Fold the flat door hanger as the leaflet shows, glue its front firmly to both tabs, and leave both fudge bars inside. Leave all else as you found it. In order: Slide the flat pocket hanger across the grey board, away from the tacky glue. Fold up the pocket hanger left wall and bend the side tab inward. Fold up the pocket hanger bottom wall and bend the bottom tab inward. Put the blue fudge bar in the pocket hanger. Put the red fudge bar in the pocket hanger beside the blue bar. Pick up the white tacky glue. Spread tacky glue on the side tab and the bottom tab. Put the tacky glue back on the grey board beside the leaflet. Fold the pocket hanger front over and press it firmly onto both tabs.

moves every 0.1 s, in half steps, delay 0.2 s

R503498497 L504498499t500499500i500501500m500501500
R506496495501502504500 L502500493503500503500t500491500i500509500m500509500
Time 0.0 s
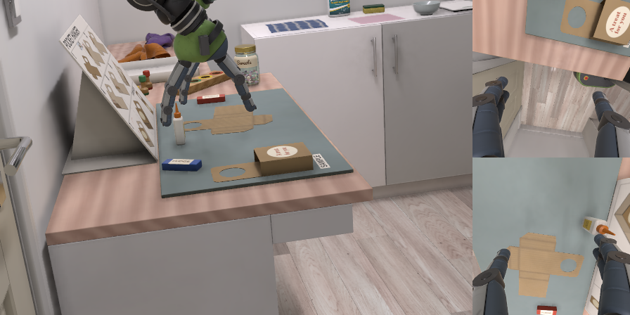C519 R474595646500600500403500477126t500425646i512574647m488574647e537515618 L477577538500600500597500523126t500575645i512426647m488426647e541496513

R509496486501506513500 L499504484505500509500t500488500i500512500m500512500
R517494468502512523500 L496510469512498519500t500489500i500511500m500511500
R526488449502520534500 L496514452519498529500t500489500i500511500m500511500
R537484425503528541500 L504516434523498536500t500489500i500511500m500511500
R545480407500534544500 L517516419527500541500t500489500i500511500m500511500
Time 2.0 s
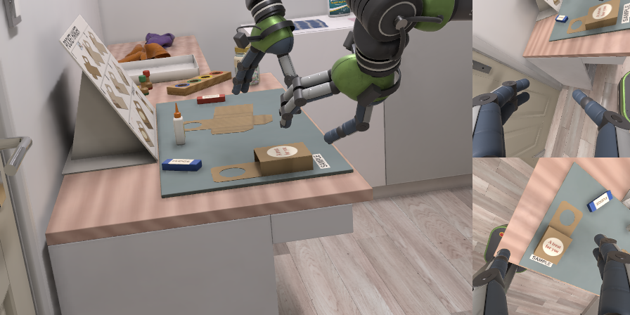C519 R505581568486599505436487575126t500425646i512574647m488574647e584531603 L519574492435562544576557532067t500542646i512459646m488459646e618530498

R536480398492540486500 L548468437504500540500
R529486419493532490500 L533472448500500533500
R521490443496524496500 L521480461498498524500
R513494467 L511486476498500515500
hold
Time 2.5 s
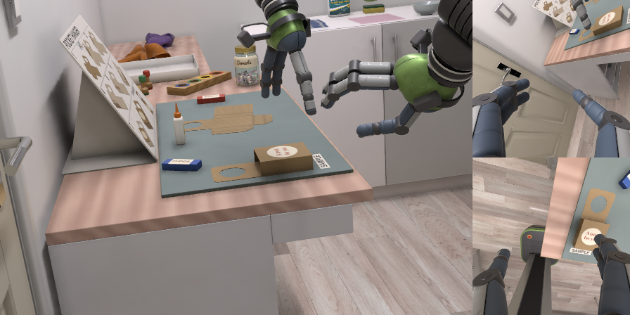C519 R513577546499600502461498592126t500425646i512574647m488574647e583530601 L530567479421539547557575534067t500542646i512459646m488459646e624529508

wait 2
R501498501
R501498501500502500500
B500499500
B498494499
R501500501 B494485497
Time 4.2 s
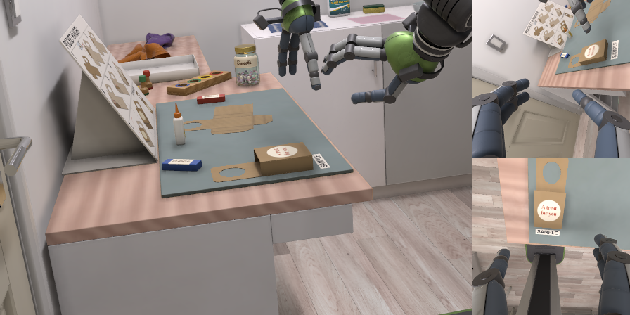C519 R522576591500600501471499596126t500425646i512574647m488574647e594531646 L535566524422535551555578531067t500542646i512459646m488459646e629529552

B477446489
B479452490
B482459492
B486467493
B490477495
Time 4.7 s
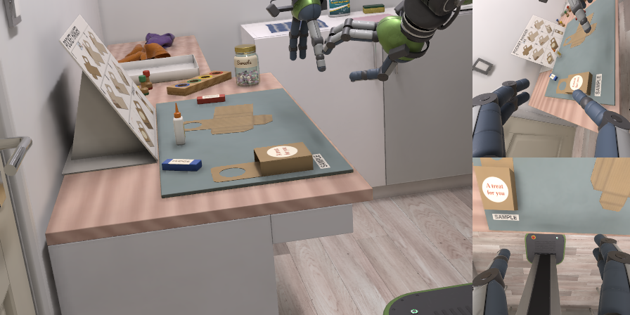C519 R530576628500600501475499597126t500425646i512574647m488574647e604530679 L540565561424535554556578528067t500542646i512459646m488459646e635529583

B494487497
B499493499
B503490500
B507479501
B510465501
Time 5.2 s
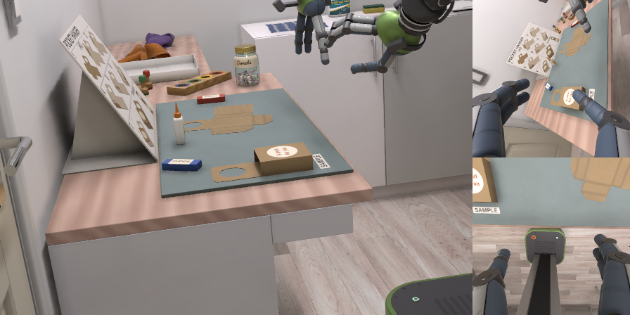C519 R534576641500600501477499597126t500425646i512574647m488574647e608530691 L542565574425535556556578527067t500542646i512459646m488459646e638529595

B514453500
B516445500
B517441500
B517440500
R503498492 B517442500
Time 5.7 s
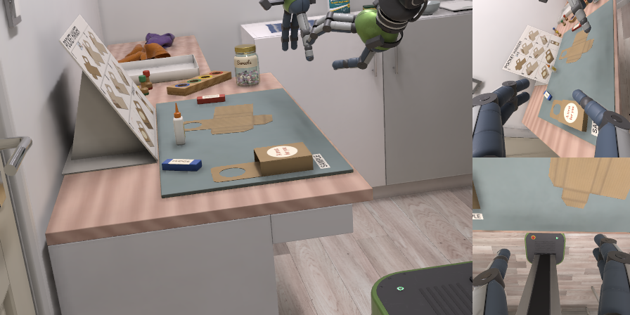C519 R525576659500600501477499597126t500425646i512574647m488574647e600531710 L534565592425535556556578527067t500542646i512459646m488459646e630529614

B516448501
B513456501
B510466500
B506478500
hold
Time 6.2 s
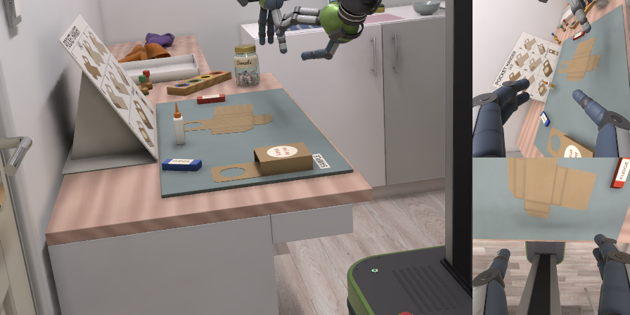C519 R513576688500600501476499597126t500425646i512574647m488574647e588531738 L522565620425535555557578527067t500542646i512459646m488459646e618529642

hold
hold
hold
hold
hold
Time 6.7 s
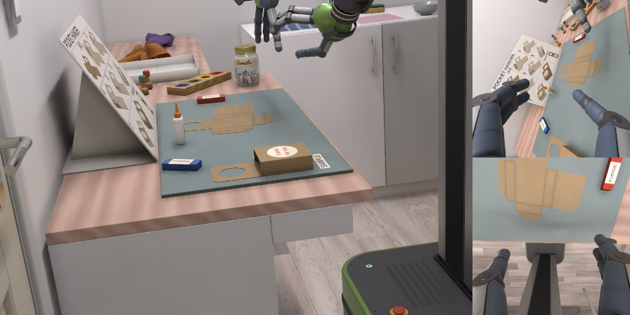C519 R511576692500600501476499597126t500425646i512574647m488574647e586531743 L520565625424535555556578528067t500542646i512459646m488459646e616529648

hold
hold
hold
hold
hold
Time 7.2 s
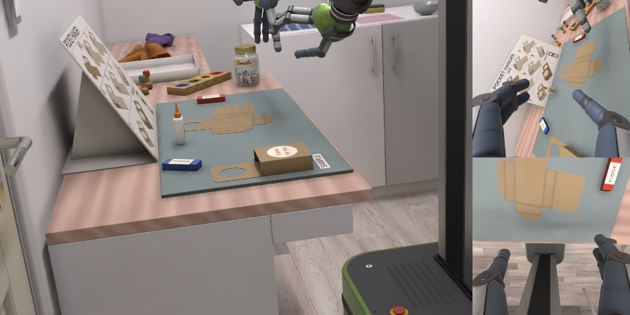C519 R511576693500600501476499597126t500425646i512574647m488574647e585531743 L519565626425535555556578527067t500542646i512459646m488459646e616529647

hold
R493508498 L507508507499500496500t500496500i500504500m500504500
R486520494500500503500 L515522513499500490500t500493500i500507500m500507500
R471538486498500507500 L526542522499500479500t500492499
R457554477497500508500 L537560528500500470500t500497500i500502500m500502500
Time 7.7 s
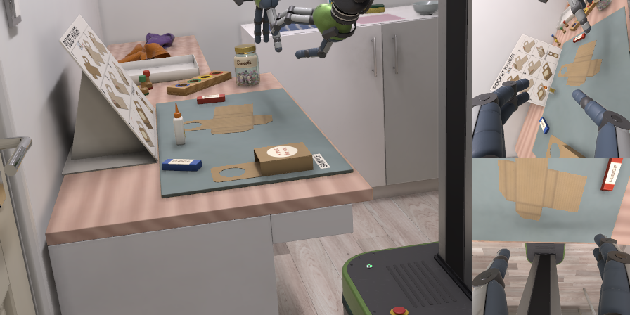C519 R511577692500600501476499597126t500425646i512574647m488574647e585530743 L520566625425536555557578527066t500542646i512459646m488459646e616529647

R442570469497500511500 L548580537497500462500t500495500i500505500m500505500
R433582463497500511500 L556594543496500455500i500505500m500505500
R429588462498500513500 L559602549496502452500
R429590462495500513500 L559604549496502449500t500490498i500507499m500507499
R431590463495500513500 L559604549496502449500t500499500i500501500m500501500
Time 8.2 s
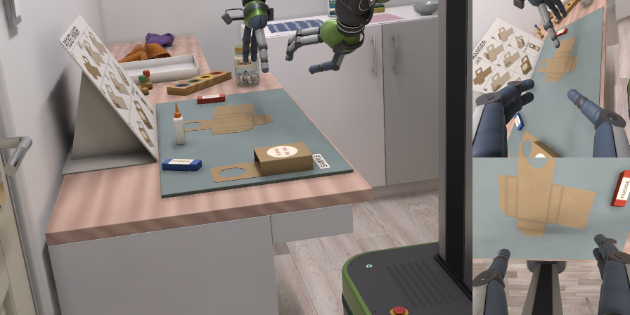C519 R500590687494600500476499597126t500425646i512574647m488574647e578530740 L528581632435553555573562527050t500533645i512467646m488467646e620528648

R435586465495498513500 L559602546496500452500
R445576470497498511500 L556592543497500456500
R457562477498500510500 L548580537497500462500
R474544486 L534560528497502470500
R486526494 L525542521499500479500
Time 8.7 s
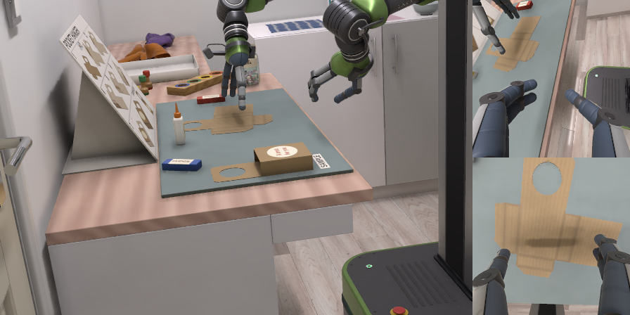C519 R484609679486599497476499597126t500425646i512574647m488574647e562526732 L542604642460574554591532525044t500531645i512470646m488470646e621528644

R496512498 L514522512499500487500
hold
hold
hold
hold
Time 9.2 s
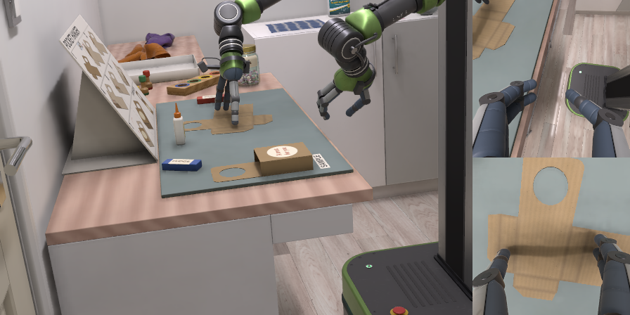C519 R480616677483599497476499597126t500425646i512574647m488574647e556523729 L547614646472580553595517525045t500531645i512470646m488470646e618529641

hold
hold
L503498503
R504498502
hold
L503498500
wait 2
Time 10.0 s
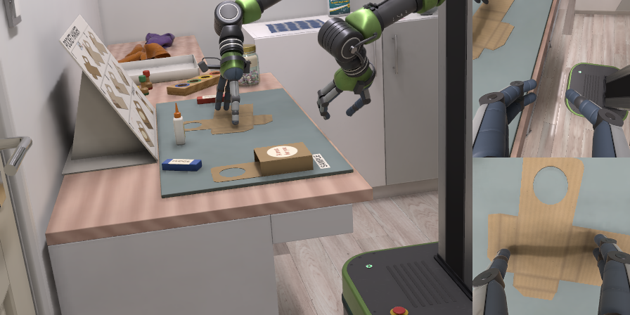C519 R481616677483599497476499597126t500425646i512574647m488574647e556523729 L547614647472580553595517525045t500531645i512470646m488470646e618529641

R500502500
R500510500
R500516500499500501500
R501518501
R501516501
R503516503
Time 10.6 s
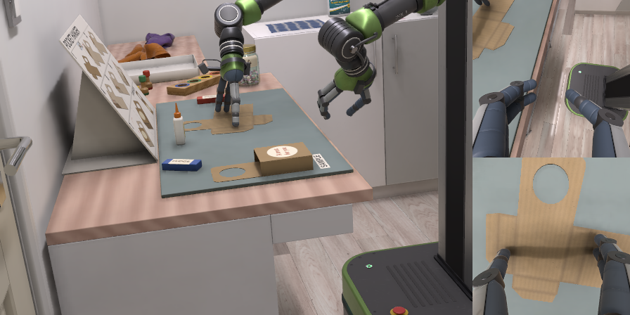C519 R481617677483599497476499597126t500425646i512574647m488574647e555523729 L547613647472580553595517525045t500531645i512470646m488470646e618529642

R508512503
R517510503500500497500m500498501 L499500501
R534508504500498494500
R555508504502496490500m500497501
R576508503503494489500m500496502
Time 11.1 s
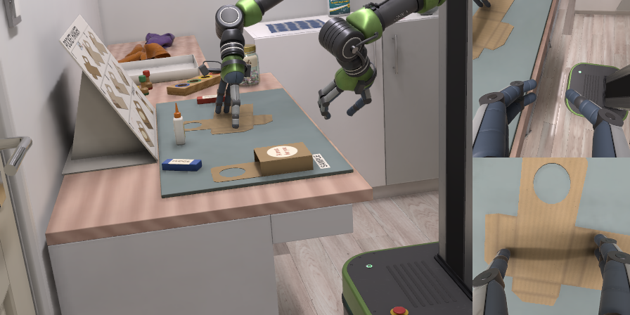C519 R481618676482598497477499597126t500425646i512574647m488576646e555523728 L547613647472580553595517525045t500531645i512470646m488470646e618529641

R590506503505490487500m500495502
R599504504503488486500m500495503
R600502505505484485500m500494502
R600502505505484485500t500502501
R599500504505486487500
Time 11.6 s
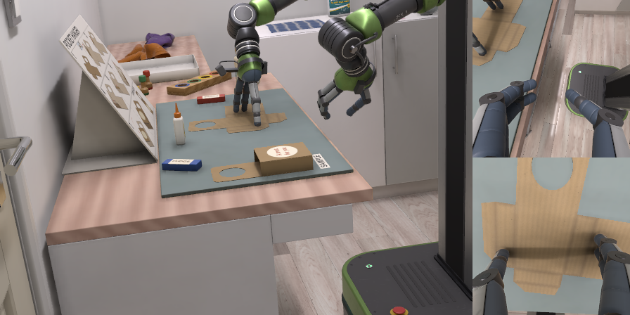C519 R495618676490599498471499596126t500424645i512574647m488576646e565527732 L547613647472580553595517525045t500531645i512470646m488470646e618529642

R596498504505490490500t500502501m500497501
R589498502502494493500
R572498501502496496500m500499501
R552500501
R531500501m500502500
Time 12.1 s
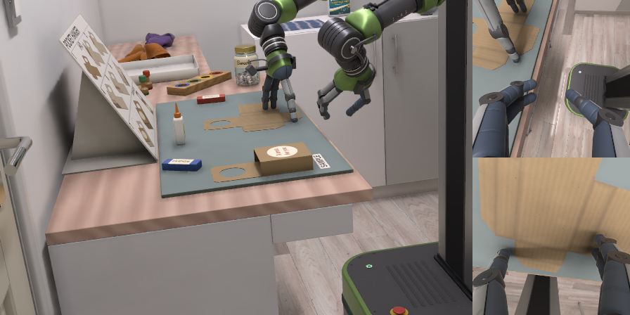C519 R516618677499600501463499593126t500425646i512574647m488571647e577530737 L547613647472580553595517525045t500531645i512470646m488470646e618529641

Rt500499500m500503499
hold
R503500500t500499499
hold
hold
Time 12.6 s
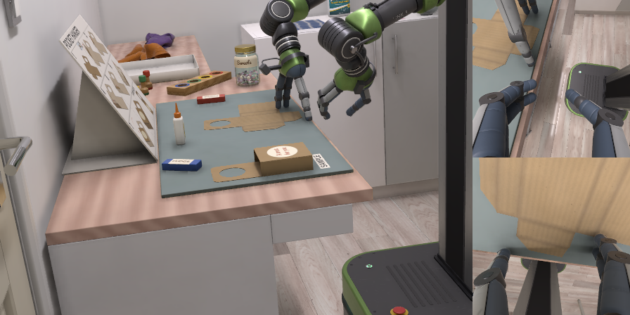C519 R523618677499600501462499592126t500425646i512574647m488573647e582530740 L547613647472580553595517525045t500531645i512470646m488470646e618529641

R497492500
R486486499
R453484500500504500500
R421488500500508500500
R394492500500512500500
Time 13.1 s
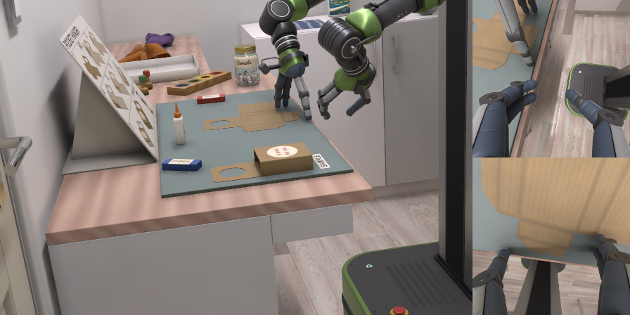C519 R522617677500600501462499592126t500425645i512574647m488574647e581530739 L547613647472580553595517525045t500531645i512470646m488470646e618529641

R390498499500512500500
R414506498
R448512499499506501500
R477514502
R493512501
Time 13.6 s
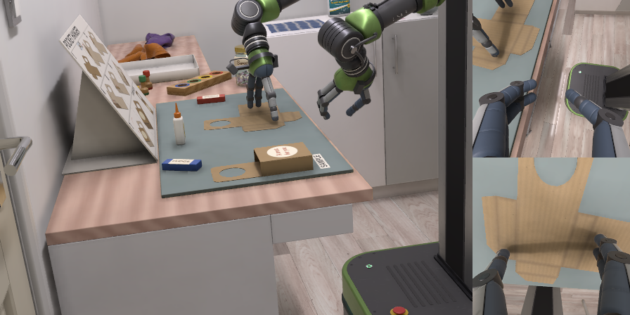C519 R502616676500600501468499595126t500425645i512574647m488574647e566527732 L547613647472580553595517525045t500531645i512470646m488470646e618529641

R501508501501500501500
hold
Rt500501501
hold
hold
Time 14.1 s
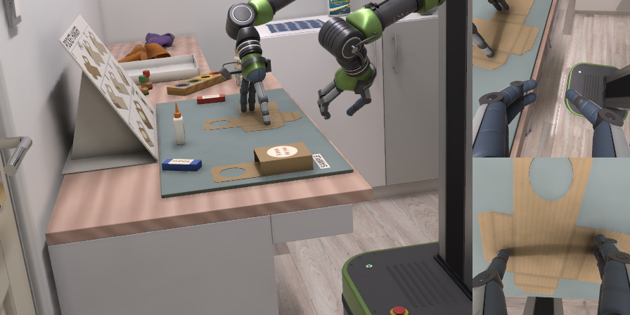C519 R498618676499600501470499595126t500424645i512574647m488574647e562525730 L547613647472580553595517525045t500531645i512470646m488470646e618529642

R504504502m500499500
R510504502
R521504499
R535506500500498500500m500499500
R554506502501494499500
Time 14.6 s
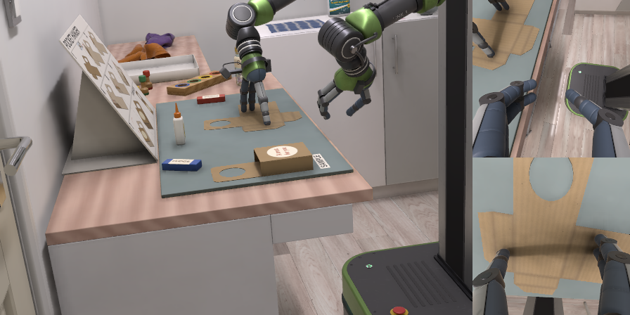C519 R499618676499600500470499595126t500425645i512574647m488574646e562526730 L547613647472580553595517525045t500531645i512470646m488470646e618529641

R569506504501492499500
R582506506501490499500
R585506506500490500500
R579506506501490499500t500502500
R569506504501492499500m500498501
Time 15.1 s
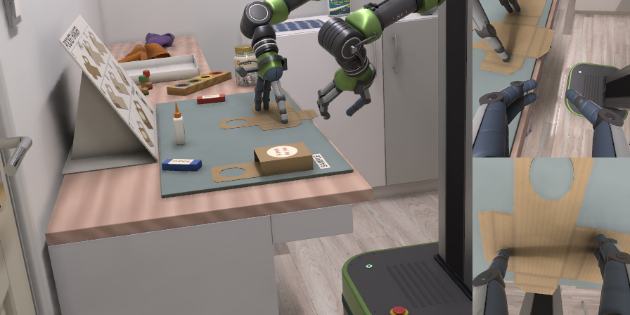C519 R510618676499600500466500594126t500424645i512574646m488575646e571528734 L547613647472580553595517525045t500531645i512470646m488470646e618529642

R555506504i500499501
R541506503t500501501
Ri500498501m500497501
Ri500497501
Rm500497501
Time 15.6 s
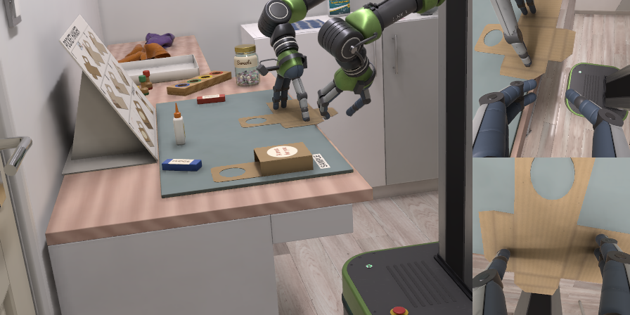C519 R522618676499600500462500593126t500425645i512575646m488575646e581530739 L547613647472580553595517525045t500531645i512470646m488470646e618529641

hold
Rt500502501
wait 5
Rt500503501m500497502
Ri500498500
hold
hold
Rm500497501
Ri500498501
hold
hold
hold
Ri500498501
hold
hold
hold
Ri500498501
hold
hold
hold
hold
Ri500498501m500496500
hold
hold
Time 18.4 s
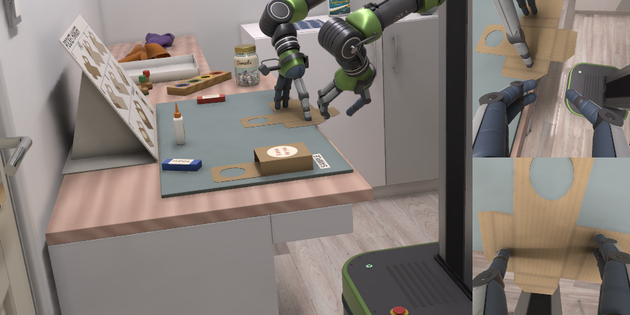C519 R522618676499600500462500592126t500425645i512574647m488574647e581530739 L547613647472580553595517525045t500531645i512470646m488470646e618529641

hold
Rm500498501
R506504503t500503501 L501500501501500501500
R506498503500498500500m500499501
R503490503499490501500 L501504501503498503500
R497478503497478503500m500499501 L501506501503498503500
R489472502491460505500i500499500m500501500 L503508503504498504500
